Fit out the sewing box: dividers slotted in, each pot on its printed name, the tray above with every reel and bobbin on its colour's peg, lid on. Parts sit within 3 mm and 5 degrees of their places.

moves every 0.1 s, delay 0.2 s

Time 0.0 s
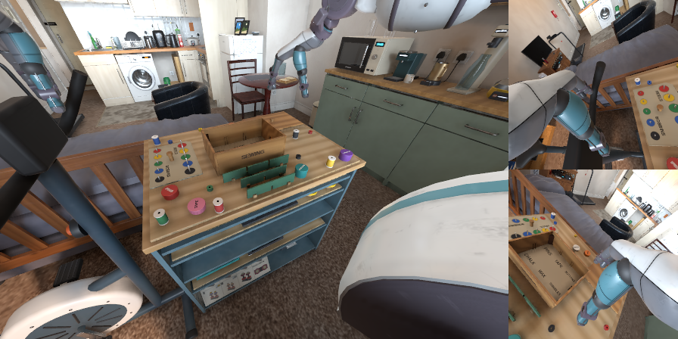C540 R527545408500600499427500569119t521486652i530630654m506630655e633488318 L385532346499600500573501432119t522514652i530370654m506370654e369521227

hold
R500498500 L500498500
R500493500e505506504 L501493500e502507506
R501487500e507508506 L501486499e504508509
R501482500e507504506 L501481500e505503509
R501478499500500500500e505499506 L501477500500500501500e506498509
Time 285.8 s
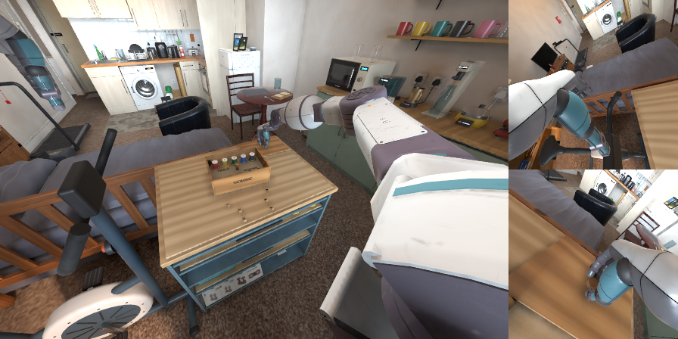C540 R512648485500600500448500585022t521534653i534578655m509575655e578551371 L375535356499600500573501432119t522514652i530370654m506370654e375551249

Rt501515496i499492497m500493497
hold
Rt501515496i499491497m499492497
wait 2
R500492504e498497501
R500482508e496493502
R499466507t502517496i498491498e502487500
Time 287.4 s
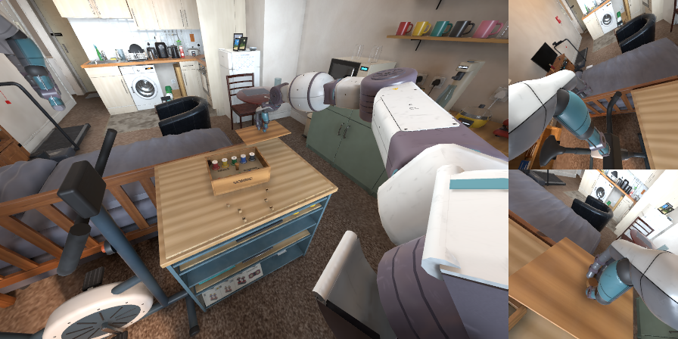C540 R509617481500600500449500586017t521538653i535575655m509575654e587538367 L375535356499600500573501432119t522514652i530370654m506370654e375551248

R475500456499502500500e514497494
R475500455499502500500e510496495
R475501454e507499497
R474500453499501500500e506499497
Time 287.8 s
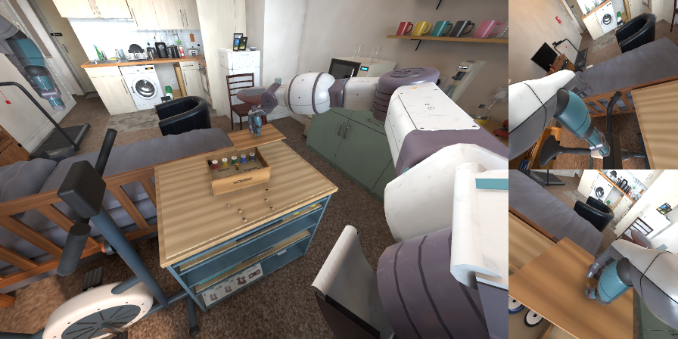C540 R498616462501600500451500587017t521538653i535575655m509575654e595537364 L375534356499600500573501432119t522514652i530370654m506370654e375550249

R475502454499502500500e502500499
R477500458e500499500
R480500463499501500500
R486500474499501500500
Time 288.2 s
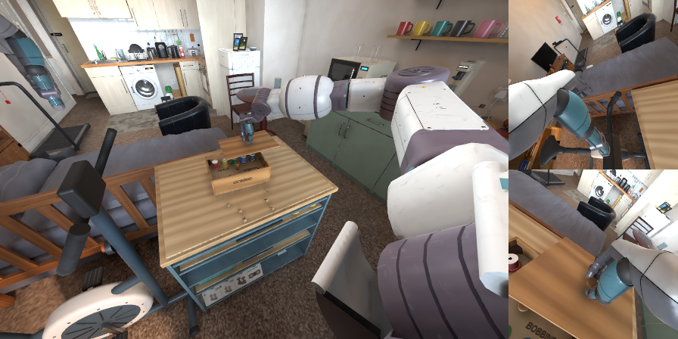C540 R488617442501600500454500589017t521538653i535575655m509575654e598536363 L375534356499600500573501432119t522514652i530370654m506370654e375550249

R492500484
R496500492
R499500496
R500499498
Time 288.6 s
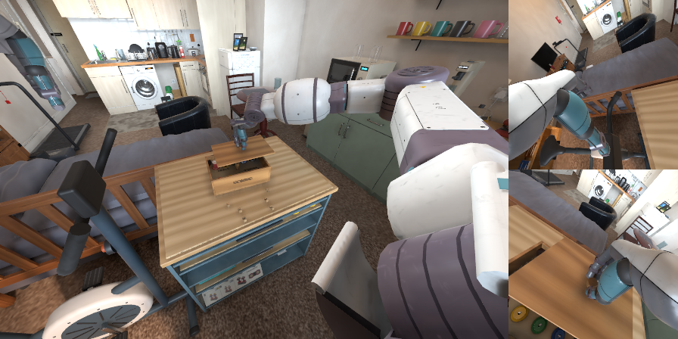C540 R481617431501600500455500589017t521538653i535575655m509575654e598536363 L375534356499600500573501432119t522514652i530370654m506370654e375550249

hold
Rt503522493i497488496m499490496
hold
hold
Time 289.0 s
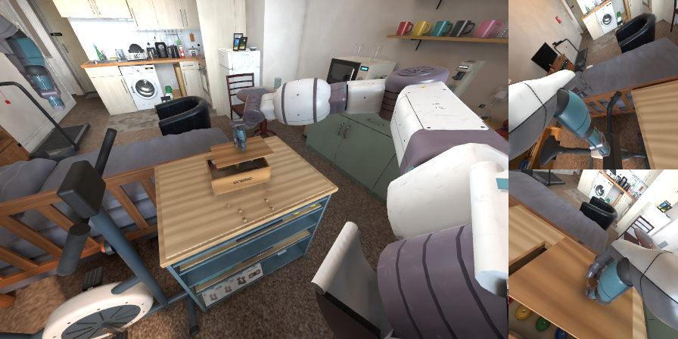C540 R481617429501600500455501589017t521538653i535575655m509575654e598537363 L375534356499600500573501432119t522514652i530370654m506370654e375550249

R496500491501500500500
R492500482503500500500
R489501473505500500500
R488501470505500500500
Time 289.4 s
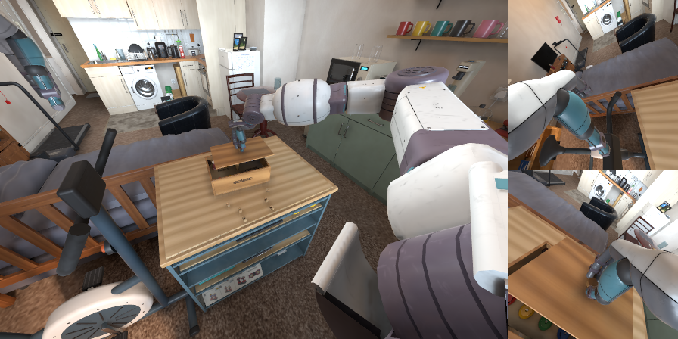C540 R480618427501600501455500589017t522538653i534575655m508574654e598537363 L375534356499600500573501432119t522514652i530370654m506370654e375550248

R491503477
R495505488502499500500
R498507496
R500507499
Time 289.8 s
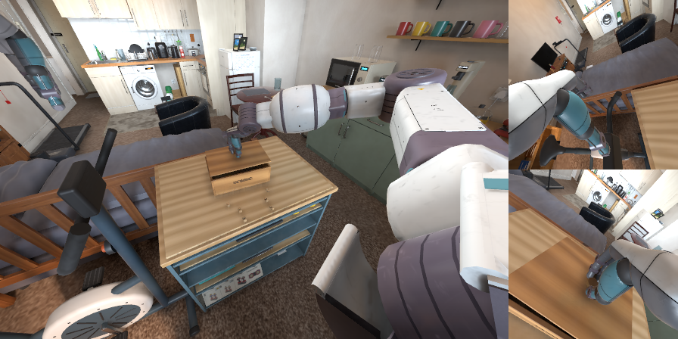C540 R476619417501600507455494589017t522538653i534575655m508574654e598538363 L375534356499600500573501432119t522514652i530370654m506370654e375551249

R500505499
R499503498
R499501497
R498500496
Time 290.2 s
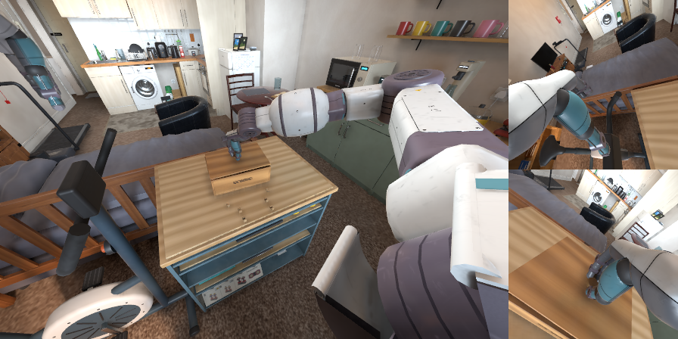C540 R476622416501600507454494589017t522538653i534575655m508574654e597538363 L375534356499600500573501432119t522514652i530370654m506370654e375550248

R498499495
R498499495
R498501496498500500500
R498503498496500501500
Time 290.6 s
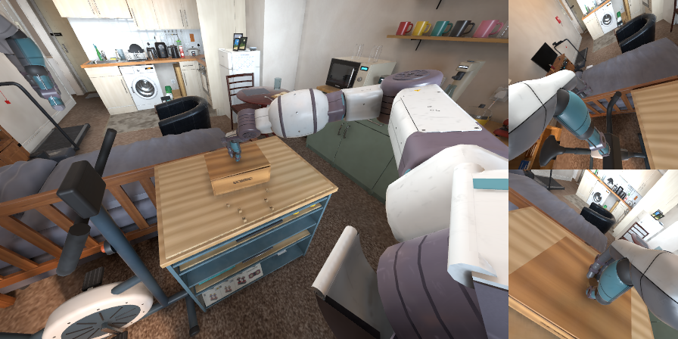C540 R475622415501600508454494589017t521538653i534575655m508575655e597539363 L375534356499600500573501432119t522514652i530370654m506370654e375550248

R498504500496500501500
R498504500496500501500
R498503500
R498503499
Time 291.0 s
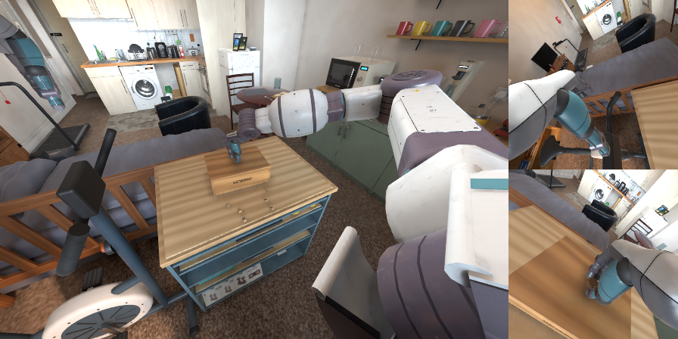C540 R475624415500600503455497589017t520538653i534574655m508575655e597539363 L375534356499600500573501432119t522514652i530370654m506370654e375551249

R498503499
hold
hold
Rt505523493m500491497
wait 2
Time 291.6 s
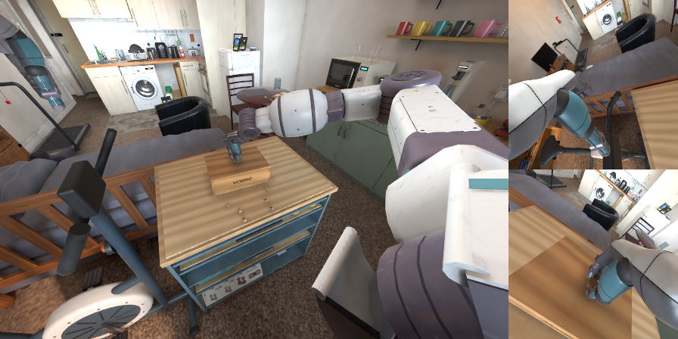C540 R475624416499600502455498589017t521537653i534574655m508574655e596539364 L375534356499600500573501432119t522514652i530370654m506370654e375551249

R499500500
hold
R499500500
hold
R499499500
hold
hold
Ri497487495
R500499500
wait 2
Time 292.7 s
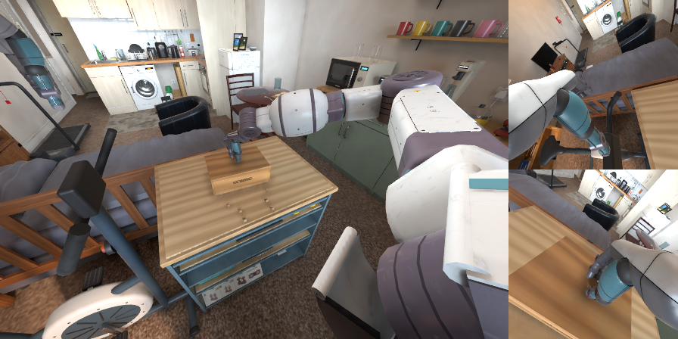C540 R475624416499600502454498589017t521537653i534574655m509574655e597539363 L375534356499600500573501432119t522514652i530370654m506370654e375550249

hold
R500500499t504518495i498490497m500493497
R499502499t501507498i499496499m500497499
R498504498t500499500i500501500m500501500
hold
Rt501499500i500501500m500501500
Ri500501500
Rt501498500i500503500m500501500
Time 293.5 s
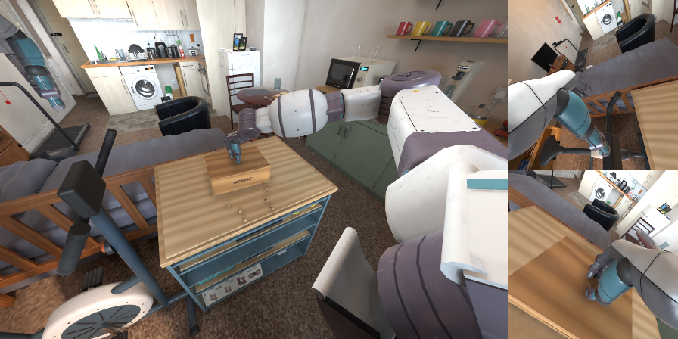C540 R475625416499600502454498589021t520535653i534576655m509577655e596539364 L375534356499600500573501432119t522514652i530370654m506370654e375551249

Rt501494500i500508500m500507499
Rt501493500m500509499
Rt501493501m501509499
Rt501494501m501502500
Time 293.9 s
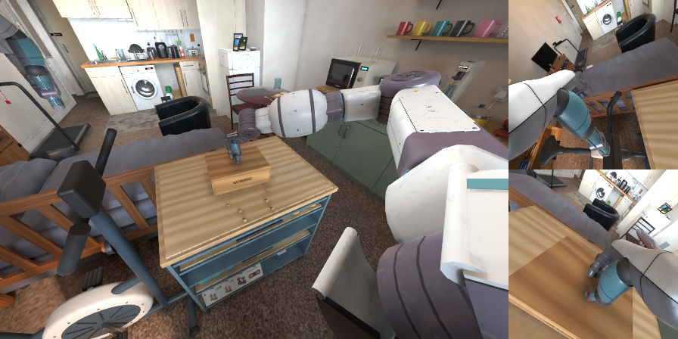C540 R475625415499600502454498589028t521533653i534581655m508581655e596539364 L375534356499600500573501432119t522514652i530370654m506370654e375551249

hold
hold
R500493500t500492500i500504500m500503500
R501483500t500488500i500508500m500507500
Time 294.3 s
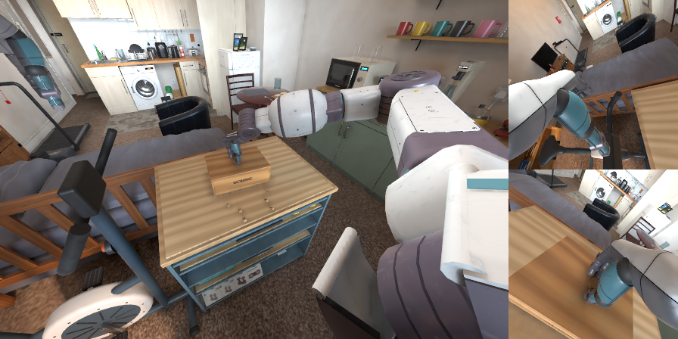C540 R475625415499600501454499589036t522529653i534584655m509585654e596539364 L375534356499600500573501432119t522514652i530370654m506370654e375551249

R505469497i500510500m500510500
R511460493t500492500i500511500m500511500
R522461486t500493500i500511500m500511500
R531469479499500500500t500491500i500511500m500511500
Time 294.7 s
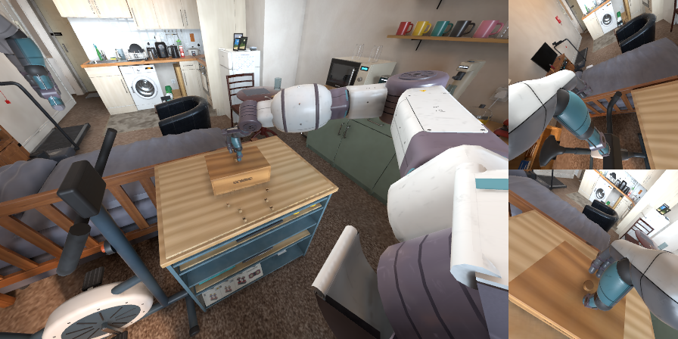C540 R476616414499600502454498589055t522518653i534593655m509593655e599539362 L375535356499600500573501432119t522514652i530370654m506370654e375550248

R537477476t500490500i500511500m500511500
R539480475499500499500t500489500i500511500m500511500
R540482475
R539482475t500497500
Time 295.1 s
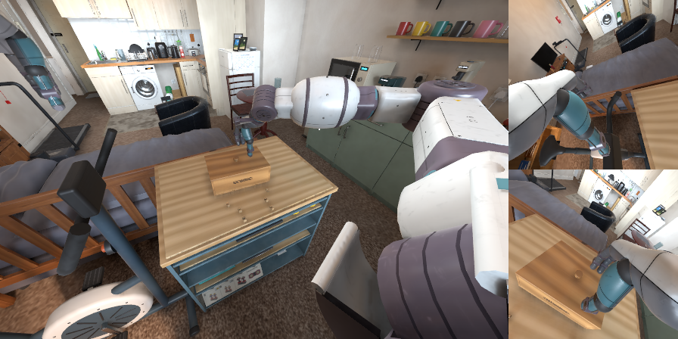C540 R490603406499600501455498589079t522507653i534607655m510607655e613542354 L375534356499600500573501432119t522514652i530370654m506370654e375551249

R536483476e530522470
R532485479498500499500
R522490485
R513495492
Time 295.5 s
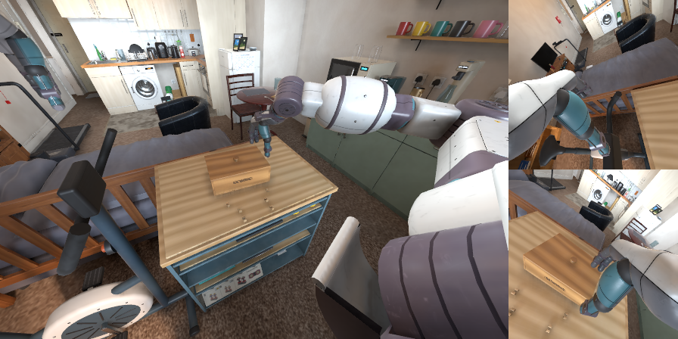C540 R505595395499600501454498589090t521502653i534612655m510613655e628550341 L375534356499600500573501432119t522514652i530370654m506370654e375550249

R505498497
R502499499
hold
hold
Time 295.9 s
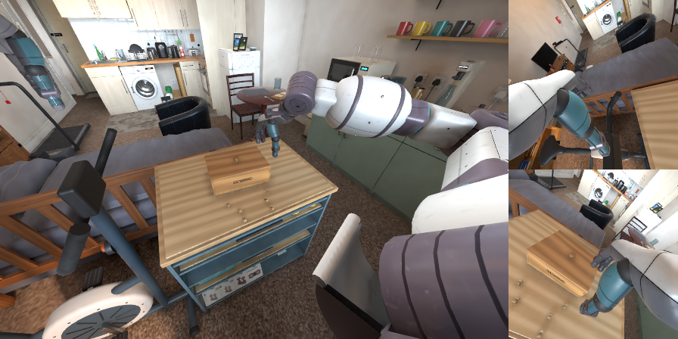C540 R511593392500600500454500589090t521503653i534612655m510613655e634554335 L375534356499600500573501432119t522514652i530370654m506370654e375550249

hold
hold
R500500500
hold
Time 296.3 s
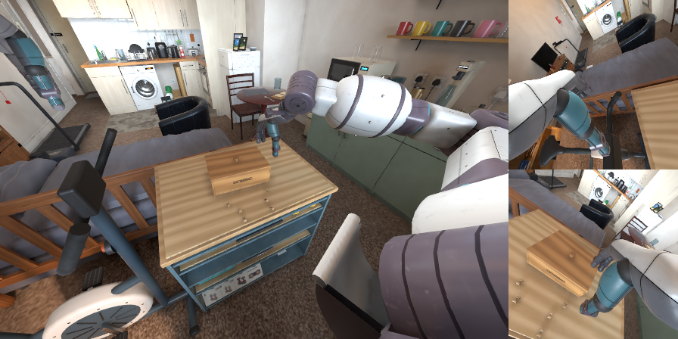C540 R511593392500600500454500589090t521503653i534612655m510613655e634554335 L375534356499600500573501432119t522514652i530370654m506370654e375550249

hold
hold
hold
hold
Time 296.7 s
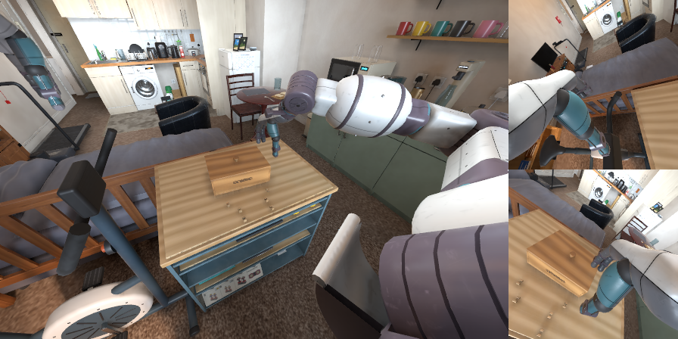C540 R511593392500600500454500589090t521503653i534612655m510613655e634554335 L375534356499600500573501432119t522514652i530370654m506370654e375550249

done
